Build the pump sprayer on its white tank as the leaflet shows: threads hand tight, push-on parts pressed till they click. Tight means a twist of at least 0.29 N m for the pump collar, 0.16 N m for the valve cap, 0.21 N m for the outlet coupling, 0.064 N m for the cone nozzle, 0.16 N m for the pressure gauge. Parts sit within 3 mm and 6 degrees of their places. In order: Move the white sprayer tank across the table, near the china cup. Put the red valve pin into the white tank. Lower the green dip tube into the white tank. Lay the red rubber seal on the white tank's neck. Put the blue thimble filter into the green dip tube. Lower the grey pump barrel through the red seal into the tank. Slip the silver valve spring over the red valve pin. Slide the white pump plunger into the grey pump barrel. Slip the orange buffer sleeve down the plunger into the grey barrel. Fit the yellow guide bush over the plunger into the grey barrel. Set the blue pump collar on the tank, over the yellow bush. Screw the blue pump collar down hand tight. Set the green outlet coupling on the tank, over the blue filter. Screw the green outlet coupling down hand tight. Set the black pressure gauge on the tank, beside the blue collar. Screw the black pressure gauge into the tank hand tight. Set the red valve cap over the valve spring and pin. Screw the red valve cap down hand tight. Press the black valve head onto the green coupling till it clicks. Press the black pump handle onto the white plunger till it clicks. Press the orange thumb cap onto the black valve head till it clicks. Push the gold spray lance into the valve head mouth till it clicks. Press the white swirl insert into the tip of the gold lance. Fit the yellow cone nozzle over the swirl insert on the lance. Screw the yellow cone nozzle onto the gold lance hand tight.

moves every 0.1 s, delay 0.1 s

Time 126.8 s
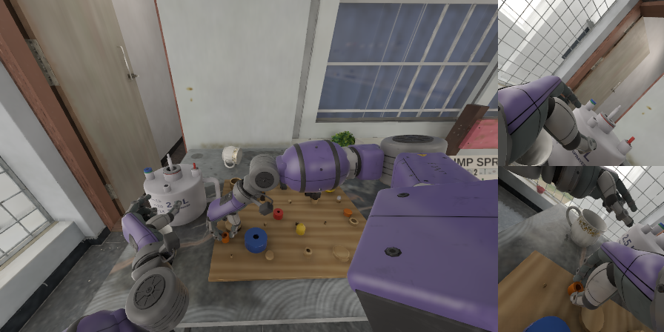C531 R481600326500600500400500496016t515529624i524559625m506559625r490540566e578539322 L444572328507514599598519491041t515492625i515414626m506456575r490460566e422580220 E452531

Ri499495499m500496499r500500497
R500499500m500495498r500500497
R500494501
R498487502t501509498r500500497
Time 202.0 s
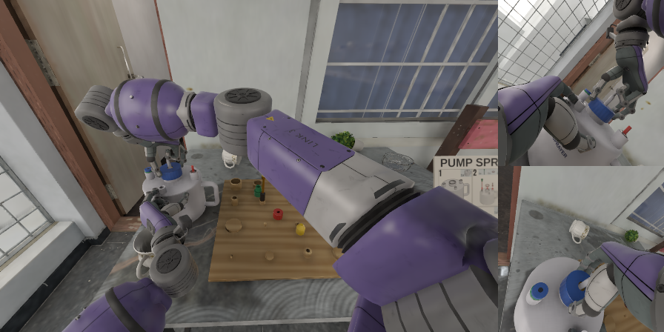C531 R437566360501600500555500583055t512512624i524581625m507583625r490543556e496519321 L444576341508513599598520490040t515489625i516413625m506456567r490459559e430582227 E452531

Rt500499500i500501500m500501500 Li499503500r500500503
Rt500499500i500501500m500501500 Lm500500502
Rt501499500i500502500m500501500 Lt500499500i499504500
Rt501498500i500502500m500502500 Lt500498500i499505500
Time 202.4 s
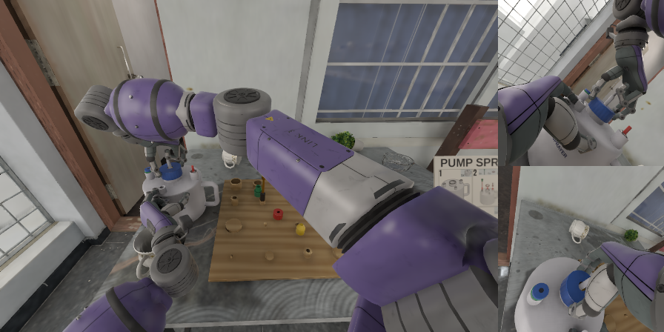C531 R437565360500600500556500583059t512510624i524583625m507586626r490543556e496519321 L444576341508513599598520490041t516490625i516413625m506456570r490459563e430582227 E452531

Rt501494500i500505500m500505500r500499502 Lt500497500m500500499r500500499
Rt501491500i500508500m500509500r500499505 Lt500498500
Rt502494500i499506500m499506500r500499505 Li499504500
Rt502505500i499496500m499496500r500498508 Lt500499500i499503500
R500494501t502512500i500488500m500488500 Lm500500501r500500501
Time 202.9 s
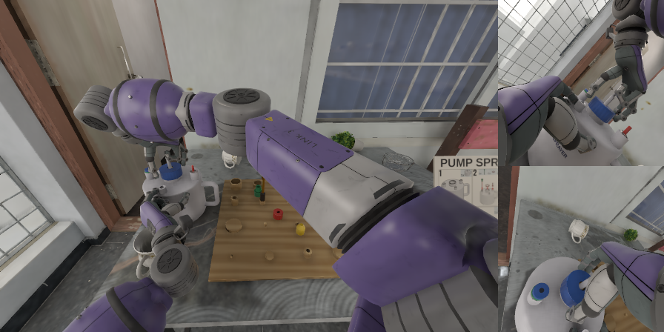C531 R437566359500600500556500583075t513503624i524591626m507594626r490542560e496519321 L444576341507513599598520490040t516490625i516413625m506456570r490459562e430582227 E452531

R501486501t501511500i500489500m500488500
R502477502500499500500t500504500i500496500m500495500
R504471505499497500500t500505500i500498500m500497499 Lm500500501
R507469511500493500500t500508500i500496500m500496499r500500499 Lr500501501
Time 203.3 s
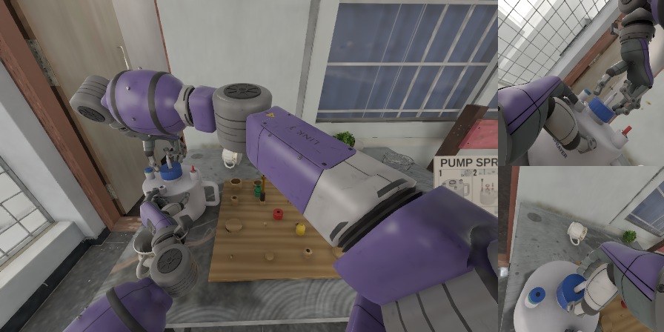C531 R437560360500600500556500583053t515513624i524580626m506582626r490540566e496516320 L444576341507513599598520490041t516490625i516413625m506456570r490459563e430582227 E452531

R511471517500489500500t500501500i500499500m500497500r500500501
R514480519500486500500t500507499i500495499m500495499r500501500
R516492521500485500500t500497500i500501500m500499500r500500501
R518505522500483500500m500501500e533500514
